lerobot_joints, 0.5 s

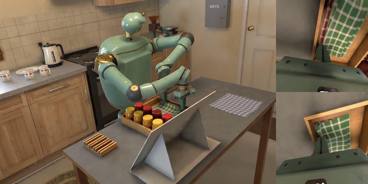R joints 78 16 -70 88 114 -127 -62, 507 -52 53, 0 1 -100, -12 -99 -1, 2. L joints 115 2 -114 107 119 -74 115, 366 -35 51, 1 0 -100, -11 -99 0, 2. Torso joints 294. Base. Camera 1137 -1128 716, -61 68 -40, 76 64 -9
{"right_j1.pos": 78.1, "right_j2.pos": 16.2, "right_j3.pos": -70.4, "right_j4.pos": 88.0, "right_j5.pos": 114.2, "right_j6.pos": -126.8, "right_j7.pos": -62.1, "right_grip.pos": 2, "left_j1.pos": 114.9, "left_j2.pos": 1.7, "left_j3.pos": -114.4, "left_j4.pos": 107.5, "left_j5.pos": 119.3, "left_j6.pos": -74.5, "left_j7.pos": 114.9, "left_grip.pos": 2, "t1.pos": 293.8, "forward.pos": 0.0, "left.pos": 0.0, "turn_left.pos": 0.0}

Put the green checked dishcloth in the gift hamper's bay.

{"right_j1.pos": 79.5, "right_j2.pos": 16.7, "right_j3.pos": -70.7, "right_j4.pos": 88.5, "right_j5.pos": 116.1, "right_j6.pos": -127.5, "right_j7.pos": -61.3, "right_grip.pos": 15, "left_j1.pos": 116.0, "left_j2.pos": 1.6, "left_j3.pos": -113.5, "left_j4.pos": 107.4, "left_j5.pos": 121.1, "left_j6.pos": -75.2, "left_j7.pos": 114.7, "left_grip.pos": 15, "t1.pos": 293.8, "forward.pos": 0.0, "left.pos": -0.1, "turn_left.pos": 0.0}
